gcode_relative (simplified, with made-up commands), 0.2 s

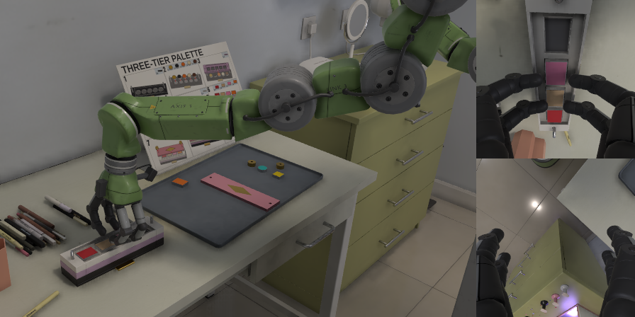R 436 -259 203, 0 0 -100, 60 80 0, 126, tips 18 -74 147, 18 74 147, -18 74 147, -18 -74 147. L 438 560 50, -2 12 -99, -99 -16 0, 28, tips 18 22 131, 18 -22 130, -18 -17 130, -18 18 129. Base. Camera -418 964 695, 69 -57 -44, -61 -79 6

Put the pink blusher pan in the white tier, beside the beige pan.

T2 G91 G1 X4.6 Y-4.6 Z23.6 A-0.1 B0.0 C-2.0 S27.8
T2 M100 (index) 0.0 1.8 0.4
T2 M100 (middle) 0.0 -2.9 0.1
T2 M100 (ring) 0.0 1.9 0.1
